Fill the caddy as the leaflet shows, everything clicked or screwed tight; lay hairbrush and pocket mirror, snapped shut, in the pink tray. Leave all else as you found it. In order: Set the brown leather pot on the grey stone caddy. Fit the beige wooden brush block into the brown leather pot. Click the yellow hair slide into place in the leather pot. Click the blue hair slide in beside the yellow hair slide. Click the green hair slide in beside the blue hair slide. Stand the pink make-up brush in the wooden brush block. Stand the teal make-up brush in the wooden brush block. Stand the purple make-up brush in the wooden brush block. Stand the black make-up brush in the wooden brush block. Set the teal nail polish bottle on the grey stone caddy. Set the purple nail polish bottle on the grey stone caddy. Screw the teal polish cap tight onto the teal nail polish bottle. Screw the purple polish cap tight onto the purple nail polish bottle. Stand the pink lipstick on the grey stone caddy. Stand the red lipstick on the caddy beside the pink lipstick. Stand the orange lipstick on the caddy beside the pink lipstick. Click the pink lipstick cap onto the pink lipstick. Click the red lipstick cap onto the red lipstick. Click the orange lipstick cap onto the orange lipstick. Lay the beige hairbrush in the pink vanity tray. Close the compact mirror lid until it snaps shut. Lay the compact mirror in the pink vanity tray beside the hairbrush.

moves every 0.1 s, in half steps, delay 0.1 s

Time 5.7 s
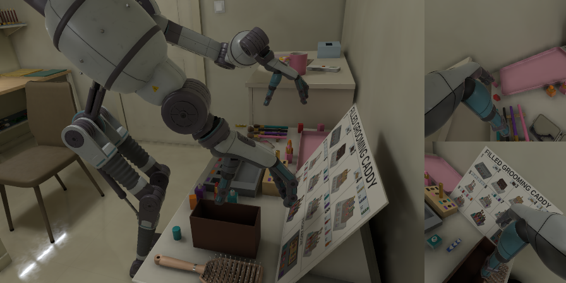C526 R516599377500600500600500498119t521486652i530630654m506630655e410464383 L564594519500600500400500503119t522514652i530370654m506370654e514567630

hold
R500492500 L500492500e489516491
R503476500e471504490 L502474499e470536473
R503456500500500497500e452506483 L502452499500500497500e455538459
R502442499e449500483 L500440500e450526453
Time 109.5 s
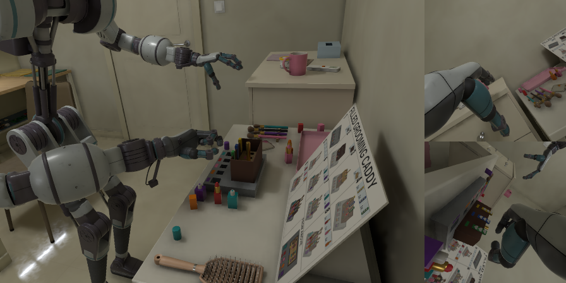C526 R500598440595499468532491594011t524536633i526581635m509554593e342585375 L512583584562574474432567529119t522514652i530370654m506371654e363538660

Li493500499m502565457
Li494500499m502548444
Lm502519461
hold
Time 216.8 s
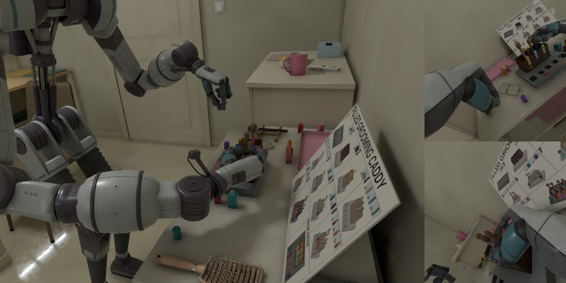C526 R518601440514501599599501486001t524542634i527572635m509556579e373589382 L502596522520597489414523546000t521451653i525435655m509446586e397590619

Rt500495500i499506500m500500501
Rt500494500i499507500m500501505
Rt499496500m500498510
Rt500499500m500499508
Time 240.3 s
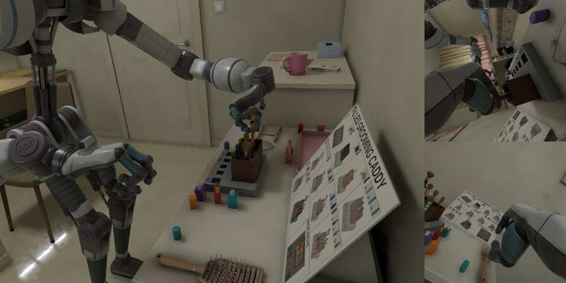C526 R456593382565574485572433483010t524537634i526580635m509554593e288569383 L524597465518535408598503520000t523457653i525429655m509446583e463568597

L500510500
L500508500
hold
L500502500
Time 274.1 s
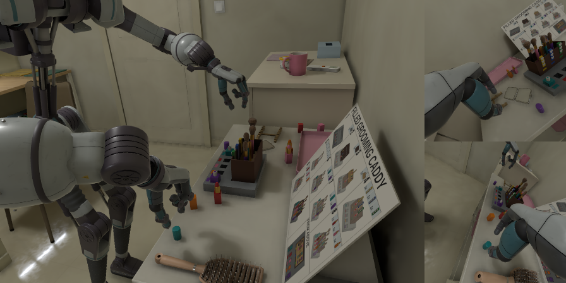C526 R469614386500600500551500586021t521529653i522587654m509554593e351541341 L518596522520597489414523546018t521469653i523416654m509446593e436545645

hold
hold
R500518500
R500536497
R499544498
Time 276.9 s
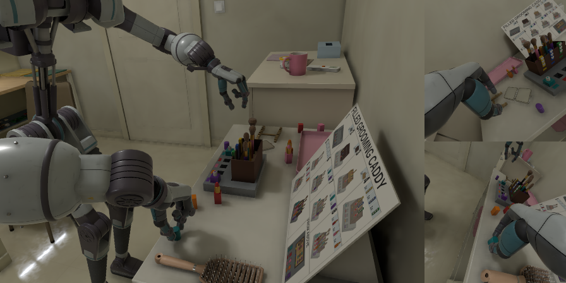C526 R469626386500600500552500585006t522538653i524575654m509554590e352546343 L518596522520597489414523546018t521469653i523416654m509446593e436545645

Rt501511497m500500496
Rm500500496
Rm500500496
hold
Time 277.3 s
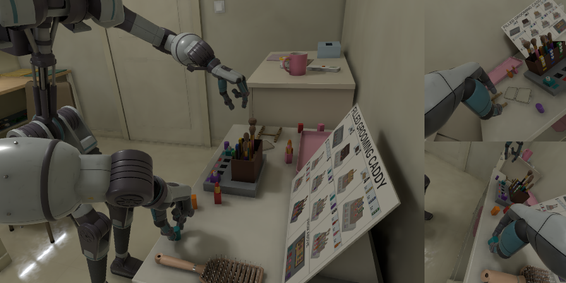C526 R469626386500600500552500585005t521539653i524575654m509554585e352546343 L518596522520597489414523546018t521469653i523416654m509446593e436545645

R500496500m500500496
R500480500
R501462504500498500500m500501497
R510448521500492500500
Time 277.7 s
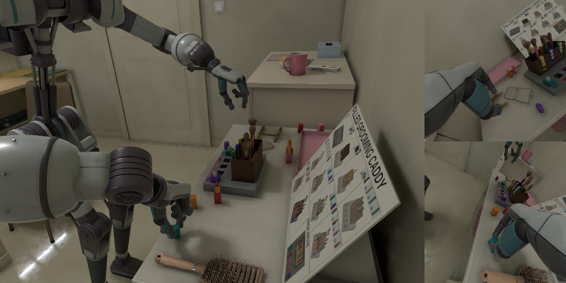C526 R469623386500600500552500585005t521539653i524575654m509554581e352546343 L518596522520597489414523546018t521469653i523416654m509446593e436545645

R516444541498486501500
R528452568498476501500
R538464588500470500500e574524519
R541472599501466502500t503510497i501490497m500501499e587530526
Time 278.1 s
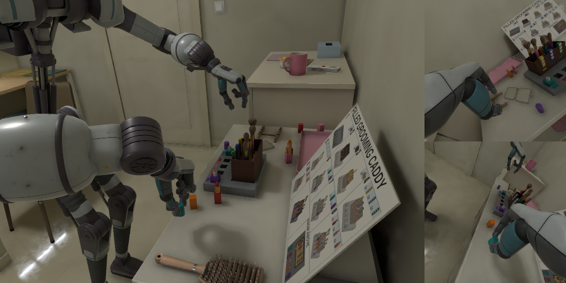C526 R473613396500600500541500591005t521539653i524575654m509555580e357545343 L518596522520597489414523546018t521469653i523416654m509446593e436545645

R541472599501466502500e591530530
R540474600501466502500e595532538
R541474601500466500500e597528541
R543478603500464500500e600524547
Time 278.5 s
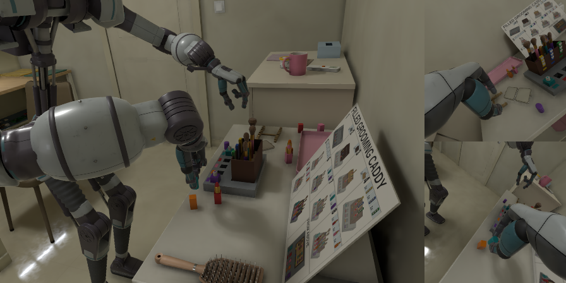C526 R482607416500600500518500598006t521539652i524575654m509556579e375552349 L518596521520597489414523546018t521469653i523416654m509446593e436545645

R541484601500464500500e602522552
R544484602500466500500e602516558
R543488603500466500500e603514562
R543490603500466500500e602512568
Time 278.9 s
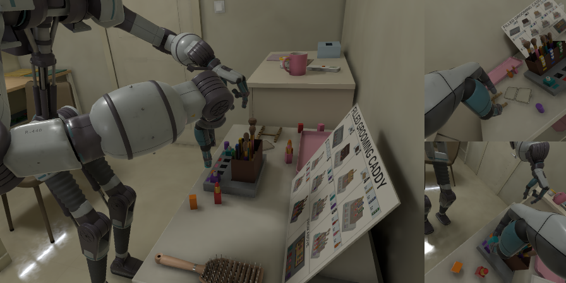C526 R490604437500600500492500600006t521539652i524575654m509556579e396556359 L518596522520597489414523546018t521469653i523416654m509446593e436545645

R541496601501464502500e599508573
R541496599500466500500 L500498500500500500500
R539498595500468500500
R535500588500470500500
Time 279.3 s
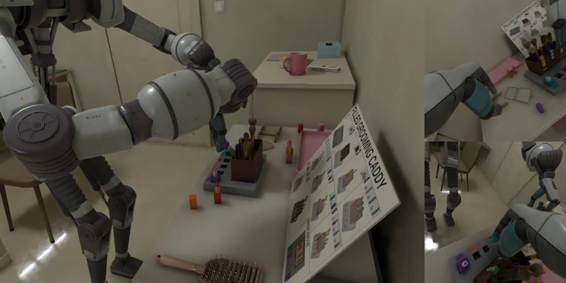C526 R499603458500600500468500595006t521539652i524575654m509556579e416558374 L518596522520597489414522546018t521469653i523416654m509446593e436545645

R533500579500472500500
R528502568500476500500
R522508557502482499500
R514518538500488497500
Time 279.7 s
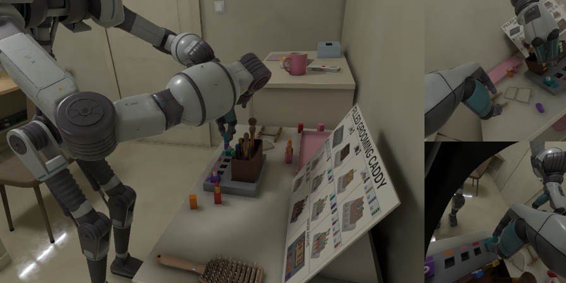C526 R505603474499600501450499587006t521539652i524575654m509556579e431557390 L518596522520597489414522546018t521469653i523416654m509446593e436545645

R508526519499494498500
R504522505
R501512502
Rt503510498
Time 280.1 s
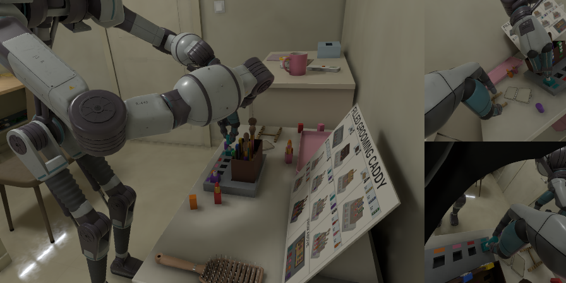C526 R507608478499600500447499585006t521539652i524575654m509556579e435558396 L518596522520597489414522546018t521469653i523416654m509446593e436545645

hold
hold
R502506499500498506500
R502510499498498510500
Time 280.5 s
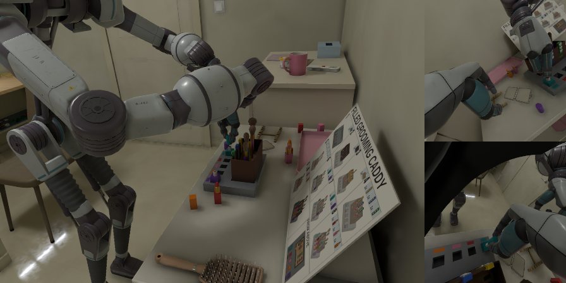C526 R507608478499600500447499585006t522539653i524575654m509556579e434558396 L518596522520597489414522546018t521469653i523416654m509446593e436545645

R503510500498500510500
R503506500
R502506499500500503500
R499506498
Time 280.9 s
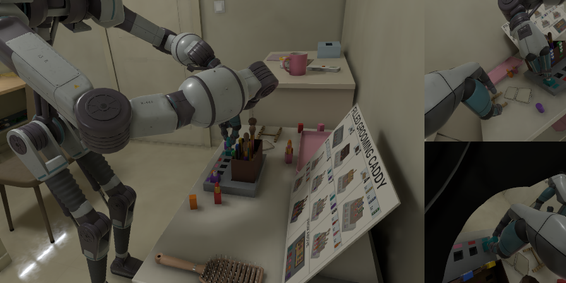C526 R507610478494600499447497585006t522539653i524575654m509556579e436558398 L518596522520597489414522546018t521469653i523416654m509446593e436545645

R500508500
R500508500
R500506500e500496497
R500510500e500498497
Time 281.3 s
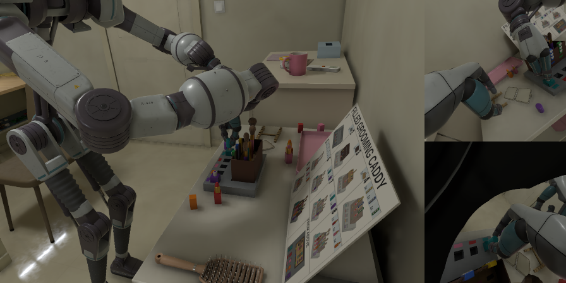C526 R507611477493600499447497584006t522539653i524575654m509556579e436558399 L518596522520597489414522546018t521469653i523416654m509446593e436545645

hold
hold
hold
hold
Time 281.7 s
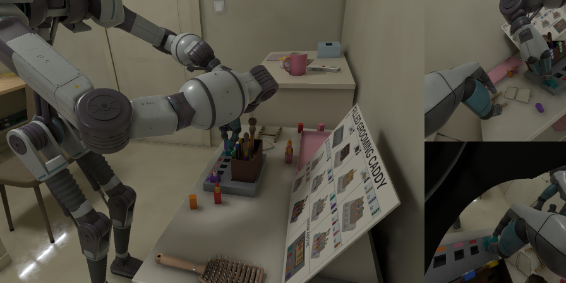C526 R507612478493600499447497585006t522539653i524575654m509556579e436558399 L518596522520597489414522546018t521469653i523416654m509446593e436545645

R498502501
R500504500
R500506500
R500506500
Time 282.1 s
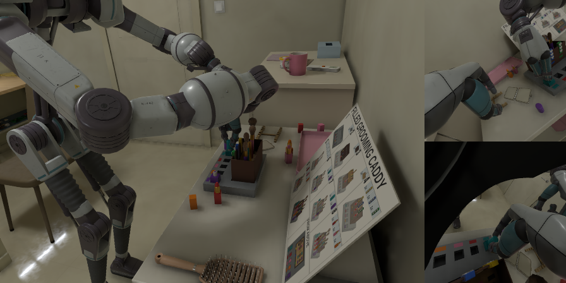C526 R507613478493600499447497585006t522539653i524575654m509556579e436558399 L518596522520597489414522546018t521469653i523416654m509446593e436545645

hold
hold
R500504500500520500500
R502504499500542500500
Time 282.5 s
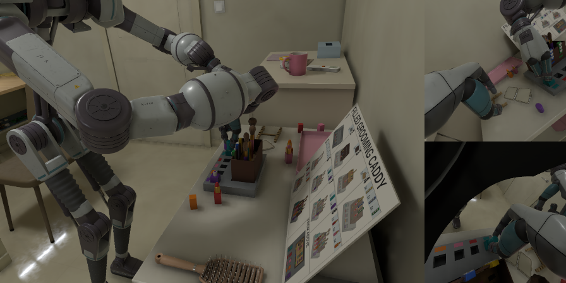C526 R507613478493600499447497585006t522539653i524575654m509556579e436559399 L518596522520597489414522546018t521469653i523416654m509446593e436545645

R500504497500570500500
R499504496500592500500
R499504496502604499500
R499504496503604497500
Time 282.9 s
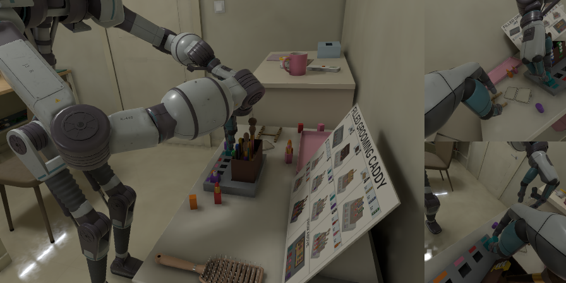C526 R508613477493600502498498600006t522539653i524575654m509556579e426564391 L518596522520597489414522546018t521469653i523416654m509446593e436545645

R497504497503600497500
R499504498500596497500
R497504500500594497500
R497504500500594497500
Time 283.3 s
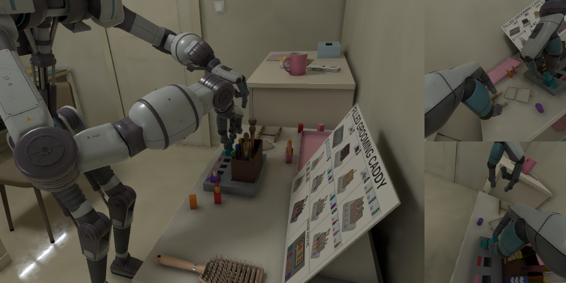C526 R508613477496600505563498578006t522539653i524575654m509556579e409572383 L518596522520597489414523546018t521469653i523416654m509446593e436545645

R497504500500596497500
R497504500499602498500
R497504500499606498500
R498504501497608497500
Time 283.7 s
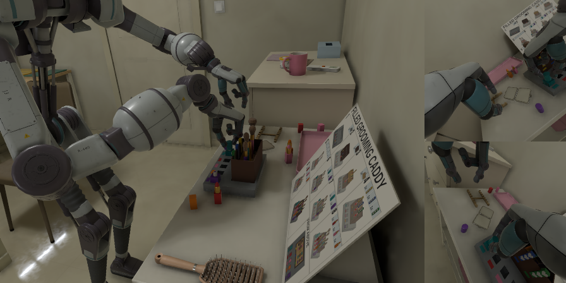C526 R507613476501600508599498510006t522539653i524575654m509556579e397589396 L518596522520597489414522546018t521469653i523416654m509446593e436545645

R498504501496602498500
R497502503496582498500e506540603
R497502503494558500500
R500504500494532500500
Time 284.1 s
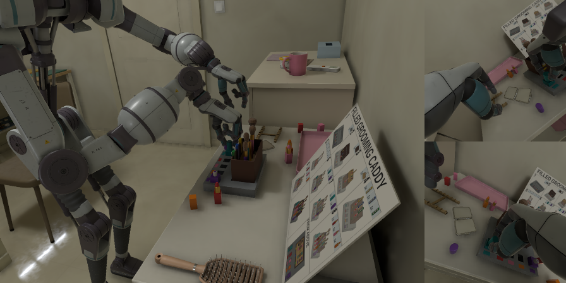C526 R507613476506600506589498454006t522539653i524575654m509556579e396598416 L518596522520597489414522546018t521469653i523416654m509446593e436545645

hold
R500502500497504500500
hold
hold
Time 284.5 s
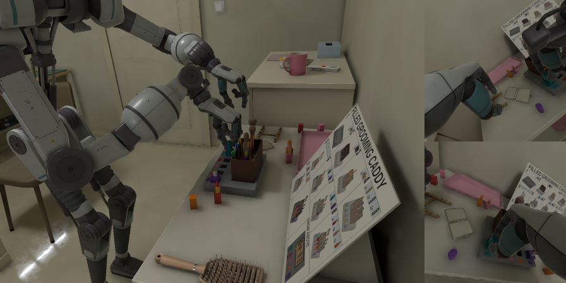C526 R507613476506600504586497448006t522539653i524575654m509556579e397598418 L518596522520597489414522546018t521469653i523416654m509446593e436545645

Rt502509498i501492498
R500500500t501504499i500497499
Rt500499500i500501500
R500502500500496500500
R500502500500480500500t500499500
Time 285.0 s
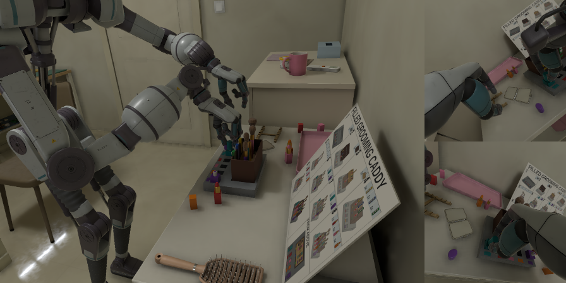C526 R507613476506600504586497448007t522538653i524576655m509556579e397598418 L518596522520597489414522546018t521469653i523416654m509446593e436545645

R502500499500460500500t500499500i500501500
R502500496501432502500t500498500i500502500e495466407
R503500497501408502500t500497500i499503500
R503500497503394500500t500498500
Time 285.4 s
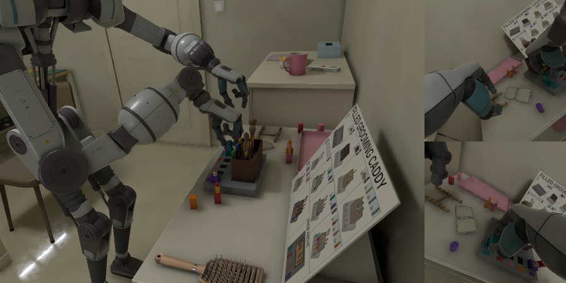C526 R507613477504600504596497473010t522537653i524578655m509556579e396595409 L518596522520597489414523546018t521469653i523416654m509446593e436545645

R502500499506392500500i500502500m500499505
R502496499506398500500i500502500m500498509
R503496500506404500500m500499505
R503498500504406502500m500498505
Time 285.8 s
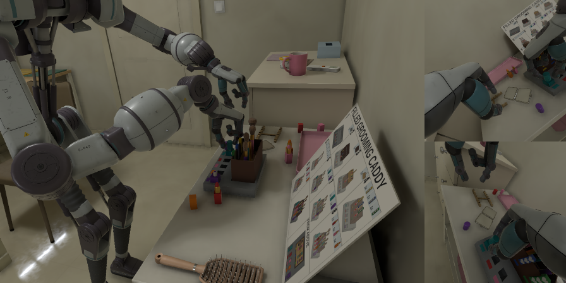C526 R507614477500600505589498545012t522535653i523581655m509555584e401581387 L518596521520597489414522546018t521469653i523416654m509446593e436545645

R504498499504406502500m500499505
R504498502504406502500m500499504
R503498503503404503500m500500503
R503498503503400503500m500501502
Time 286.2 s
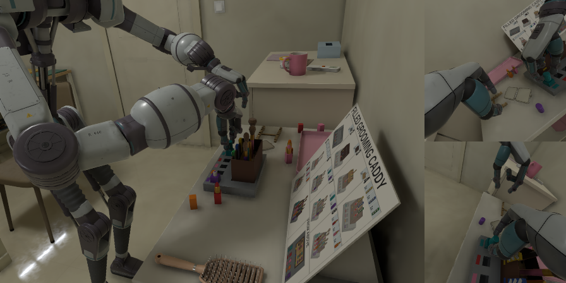C526 R507614477497600504542498591012t522535653i523582655m509553590e413568381 L518596521520597489414522546018t521469653i523416654m509446593e436545645

R503496503503396503500
R501498504501400504500m499501502
R501498504500418503500
R500498503500442503500
